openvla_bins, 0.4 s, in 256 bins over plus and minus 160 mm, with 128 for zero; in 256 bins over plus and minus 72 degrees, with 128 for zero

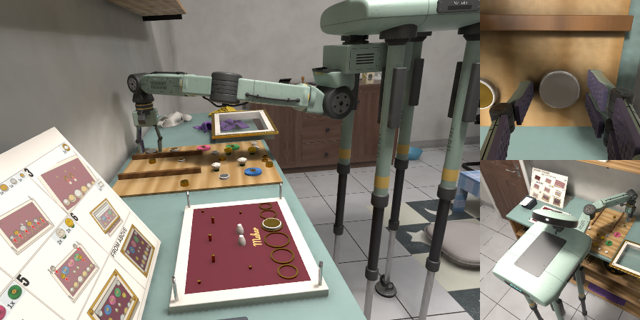R -345 -48 1197, 5 94 35, -99 8 -7, 56. Base. Camera 383, -5 -94 -35

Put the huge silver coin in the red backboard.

128 128 128 128 128 128 77 128 128 128
